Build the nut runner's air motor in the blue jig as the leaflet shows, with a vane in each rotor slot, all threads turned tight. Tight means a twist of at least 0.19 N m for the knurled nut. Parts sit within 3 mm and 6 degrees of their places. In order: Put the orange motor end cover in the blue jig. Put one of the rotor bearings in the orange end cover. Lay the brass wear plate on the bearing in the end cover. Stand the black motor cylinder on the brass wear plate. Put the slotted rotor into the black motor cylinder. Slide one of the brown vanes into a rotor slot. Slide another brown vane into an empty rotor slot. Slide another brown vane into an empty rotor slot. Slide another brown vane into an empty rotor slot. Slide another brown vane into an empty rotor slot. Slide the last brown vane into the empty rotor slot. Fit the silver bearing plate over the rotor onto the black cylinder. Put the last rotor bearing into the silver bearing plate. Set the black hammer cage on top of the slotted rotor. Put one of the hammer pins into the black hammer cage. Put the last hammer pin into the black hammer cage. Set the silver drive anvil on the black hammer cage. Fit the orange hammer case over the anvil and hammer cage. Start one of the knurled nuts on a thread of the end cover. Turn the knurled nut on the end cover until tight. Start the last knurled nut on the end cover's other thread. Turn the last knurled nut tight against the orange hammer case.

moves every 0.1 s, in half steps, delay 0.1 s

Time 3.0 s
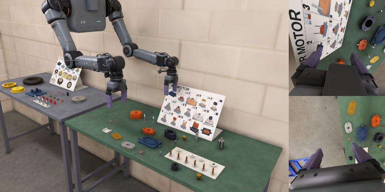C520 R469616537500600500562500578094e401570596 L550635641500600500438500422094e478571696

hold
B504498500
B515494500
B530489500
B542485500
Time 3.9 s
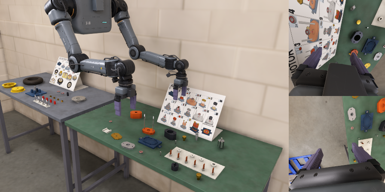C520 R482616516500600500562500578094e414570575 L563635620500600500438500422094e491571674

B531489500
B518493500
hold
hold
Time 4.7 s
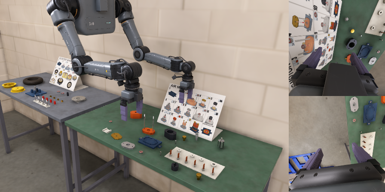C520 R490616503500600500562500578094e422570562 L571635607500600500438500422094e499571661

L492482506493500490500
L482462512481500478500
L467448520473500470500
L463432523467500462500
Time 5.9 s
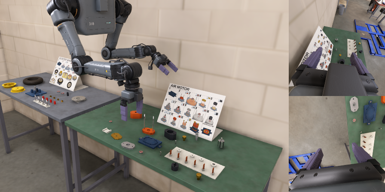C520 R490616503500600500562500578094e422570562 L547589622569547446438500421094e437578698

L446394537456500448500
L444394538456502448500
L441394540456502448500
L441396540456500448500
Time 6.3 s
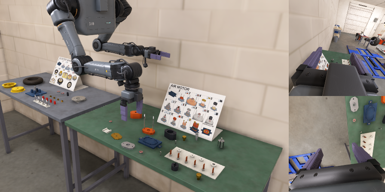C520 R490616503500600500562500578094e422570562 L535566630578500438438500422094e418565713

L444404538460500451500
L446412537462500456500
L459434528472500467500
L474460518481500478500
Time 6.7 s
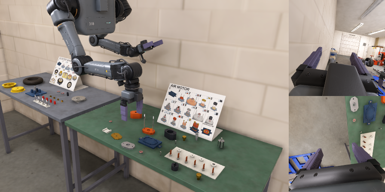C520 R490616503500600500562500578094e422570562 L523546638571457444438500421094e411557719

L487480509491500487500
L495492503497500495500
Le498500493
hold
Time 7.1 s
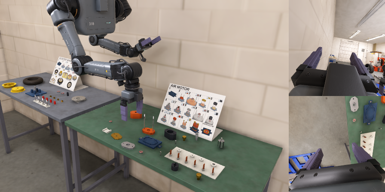C520 R490616503500600500562500578094e422570562 L520542639567449447438500421094e411556720

hold
hold
R502500501500498500500
R505496497496494499500
R513492491490488499500
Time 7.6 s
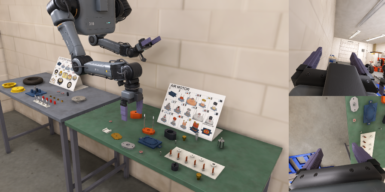C520 R490616503500600500562500579094e422570562 L520542639567449447438500421094e410556719

R520488489485482500500
R528482487482474499500
R537480485478466498500
R545476486473458499500
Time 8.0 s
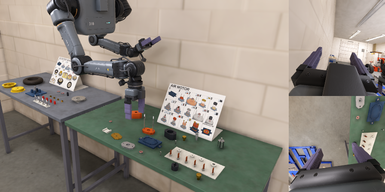C520 R495613501502599490550508586094e421569560 L520542639567449447438500421094e410556719

R552472492469450500500
R559470498466444501500
R567468506464438502500
R573462514464432502500
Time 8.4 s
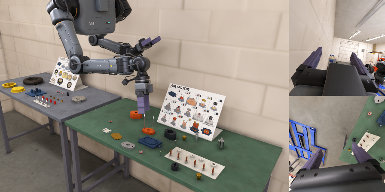C520 R506607499510595469516529594094e420568555 L520542639567449447438500421094e410556720

R576462525461426506500
R577464538458420509500
R573466549459416512500e492478462
R564474561458412515500e492476462
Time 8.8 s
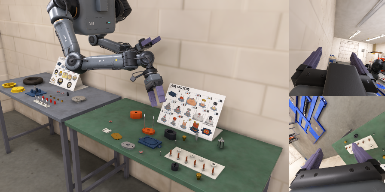C520 R520600504526585454471553580094e418563546 L520542639567449447438500421094e410556720

R552488573457410519500
R534506578458408526500
R512526582458410530500e486462455
R488546582462412533500e484460454
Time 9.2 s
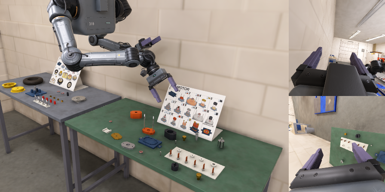C520 R533596519549574453426563522094e417556537 L520542639567449447438500421094e410556720

R463562575467414537500e481460457
R440576568470416540500e478462461
R419584559474420541500e477460463
R399588549480424542500e477462464
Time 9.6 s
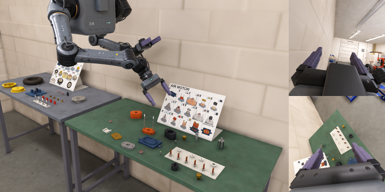C520 R526610538557577470424534445094e413548527 L520542639567449447438500421094e410556720

R384586536484430543500e478462469
R374580527488434542500e476464473
R367572521493440542500e478466475
R363564514495446540500e479468478
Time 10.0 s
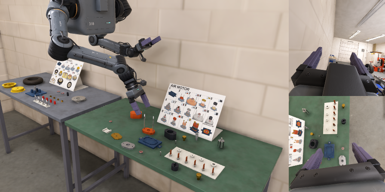C520 R500629546542589485460504409094e408539520 L520542639567449447438500421094e410556720

R367552509498452537500e479470480
R374540505501460534500e480474484
R384532501504466530500e481476486
R398524501505472526500e484480489
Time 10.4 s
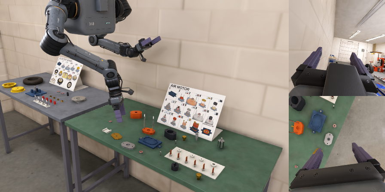C520 R474640547522597494493495400094e403533516 L520542639567449447438500421094e410556720

R415516501504478522500e488484490
R431510502503482518500e491488493
R450506501503488511500e493490496
R471504498502494507500
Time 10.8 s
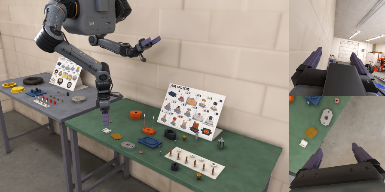C520 R451645547503600499515498401094e400529513 L520542639567449447438500421094e410556720

R490502499
hold
hold
hold
B499500504
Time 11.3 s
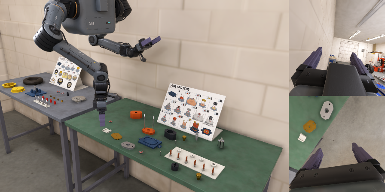C520 R447645546500600500518500402094e399528513 L520542639567449447438500421094e410556720

B499500513
B500500524
B500500534
B500500543
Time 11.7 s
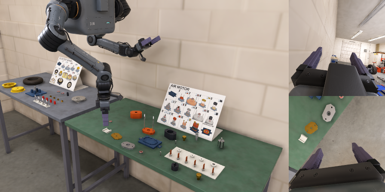C520 R451645548500600500522500402094e404529513 L520542643569449449441500419094e407556719

B500500552
B500500559
B500500566
B500501571
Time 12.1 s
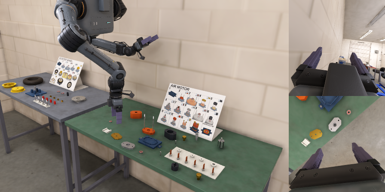C520 R468645555500600500539500408094e425529512 L519542662577449463457500410094e396556717

B500501575
B500500577
B500500577
B500500577
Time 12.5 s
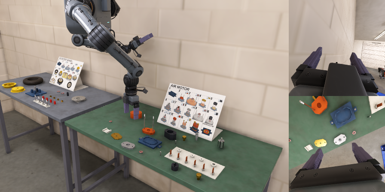C520 R488645570500600500559500419094e456529517 L513542685584449482479500402094e380556710

B500500575
B499500571
B499500566
B500500560
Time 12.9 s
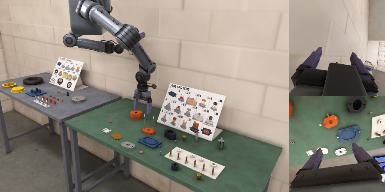C520 R503645587500600500576500435094e484529530 L502542706586449501501500400094e367556700

B500500552
B500500544
B500500534
B500500524
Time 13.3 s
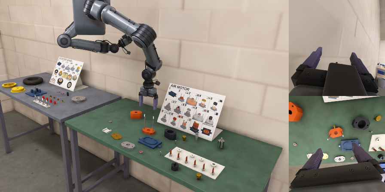C520 R511645601500600500585500447094e502529542 L491542718585449514517500401094e358556691

B500500514
hold
hold
hold
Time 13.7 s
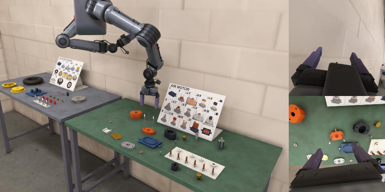C520 R513645605500600500587500450094e507529547 L489542720584449517520500402094e356556688

hold
R500516500500500500496
R500534500
R498548499
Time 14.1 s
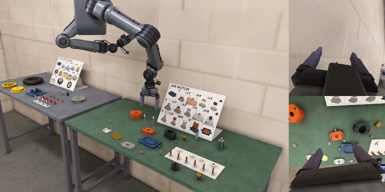C520 R513647604500600500587500450094e507529547 L489542720584449517520500402094e356556688

R500552500
R500542500
R500526500
R500510500
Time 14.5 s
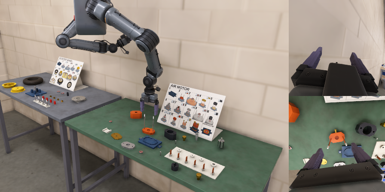C520 R513658605500600500587500450090e507535551 L489542720584449517520500402094e356556688

hold
hold
hold
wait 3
R502522501
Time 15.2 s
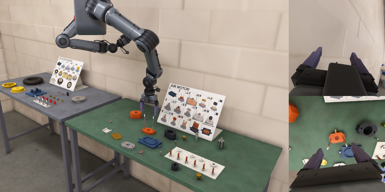C520 R513658605500600500587500450090e506536551 L489542720584449517520500402094e356556688

R502540501
R499542502
R500532500500500500460
R500520500500500500460
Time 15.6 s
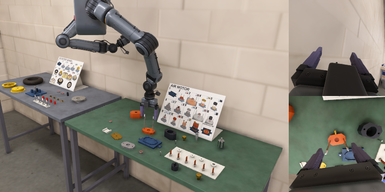C520 R513666605500600500587500450090e506540554 L489542720584449517520500402094e356556688

R500508500500500500460
R500502500
R500500500500500500460
R500500500500500500460
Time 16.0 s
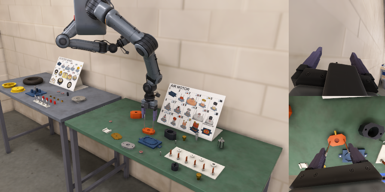C520 R513668605500600500587500450072e505541555 L489542720584449517520500402094e356556688

R500500500500500500490
R500500500500500500490
R500500500500500500490
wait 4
R500482494500502500500
R500464484
R504456457500506500500
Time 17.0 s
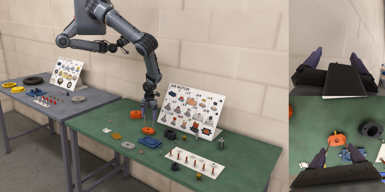C520 R513665604500600500586500450072e505540554 L489542720584449517520500402094e356556688

R503458428500510500500
R503466401500512500500
R501478390500514500500
R501496401500512500500
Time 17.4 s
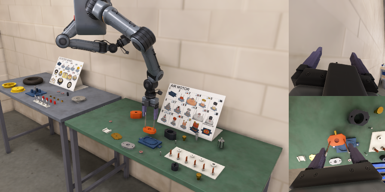C520 R514657586500600500582500443072e501532540 L489542720584449517520500402094e356556688

R502512419500510500500e478484469
R501520451
R503520476500504500500
R498514493
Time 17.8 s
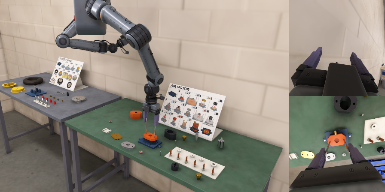C520 R515660571500600500579500438072e496528532 L489542720584449517520500402094e356556688

hold
R502498501
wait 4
R500500500
R500506500500498500500
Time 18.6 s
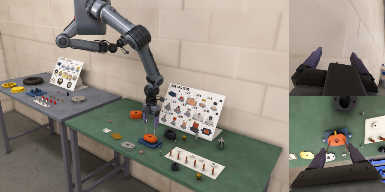C520 R515661571500600500578500437072e496529532 L489542720584449517520500402094e356556688

R500510500
R501510498
R501510498
R500510500
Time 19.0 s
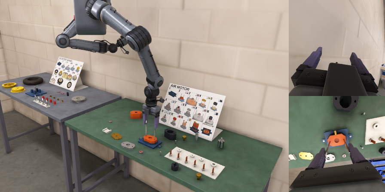C520 R515663571500600500579500438072e496530533 L489542720584449517520500402094e356556688

hold
R502502501
hold
hold
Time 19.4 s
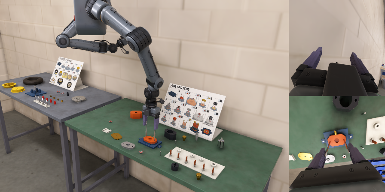C520 R515665571500600500579500438072e496531534 L489542720584449517520500402094e356556688

R500500500500500500511
hold
hold
hold
hold
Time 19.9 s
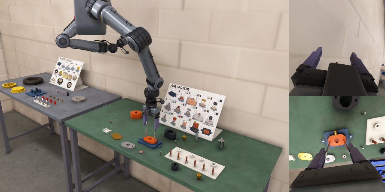C520 R515665571500600500579500438080e497531534 L489542720584449517520500402094e356556688

hold
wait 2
R500476500
R501454498
R500452494501500498500
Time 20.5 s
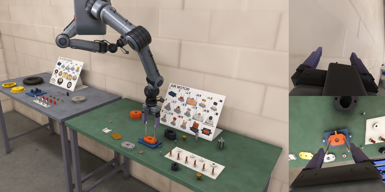C520 R515661571500600500579500438083e496530533 L489542720584449517520500402094e356556688

R493462488505500495460
R480480467516500488460
R470496444524500480460
R460524427532500476461
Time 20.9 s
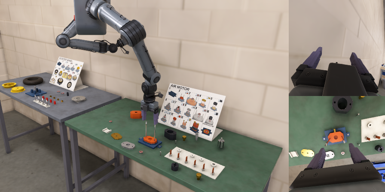C520 R512654566507599508578500438068e490523524 L489542720584449517520500402094e356556688

R459548422535500470500
R464574428530500473500
R472590443525500478500
R482594468517498484500
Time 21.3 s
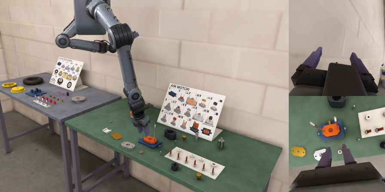C520 R505667549524592531578500438036e477526517 L489542720584449517520500402094e356556688

R486588484508500492500
R495566495
R498540499501500498500
R499518498
